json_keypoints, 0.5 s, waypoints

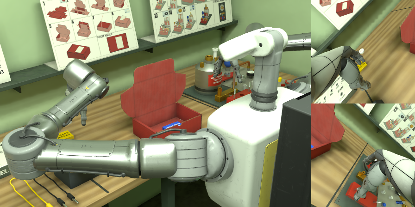R 551 -428 957, 0 0 -100, 99 13 0, 104, tips 9 -10 133, 25 110 136, 6 113 135, -12 114 131. L 656 221 943, 0 0 -100, -97 24 0, 68, tips 12 -9 134, 25 -93 135, 7 -93 135, -11 -94 132. Base. Camera -480 759 1573, 72 -55 -43, -62 -79 -2
{"right": {"points": [550.9, -427.7, 1077.2, 489.8, -435.6, 957.1, 612.5, -420.1, 957.3], "thumb": [8.7, -10.3, 132.9], "index": [24.9, 109.7, 135.7], "middle": [6.3, 112.5, 135.4], "ring": [-11.6, 113.5, 131.5]}, "left": {"points": [656.6, 221.7, 1063.1, 613.5, 232.1, 943.2, 699.3, 210.8, 943.0], "thumb": [11.7, -8.7, 134.2], "index": [25.2, -93.4, 135.3], "middle": [6.9, -93.3, 135.5], "ring": [-11.3, -94.2, 131.7]}, "base": [0.0, 0.0, 0.000]}

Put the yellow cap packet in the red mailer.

{"right": {"points": [550.8, -427.9, 1077.1, 489.8, -435.7, 957.0, 612.5, -420.2, 957.3], "thumb": [8.8, -10.0, 132.9], "index": [24.3, 112.3, 134.8], "middle": [6.3, 112.7, 135.4]}, "left": {"points": [792.2, 243.4, 985.8, 744.9, 245.1, 865.7, 840.3, 242.3, 866.0], "thumb": [11.3, -5.8, 134.2], "index": [25.2, -95.8, 135.2], "middle": [6.9, -97.5, 135.5], "ring": [-11.3, -96.6, 131.6]}, "base": [0.3, 0.1, 0.000]}
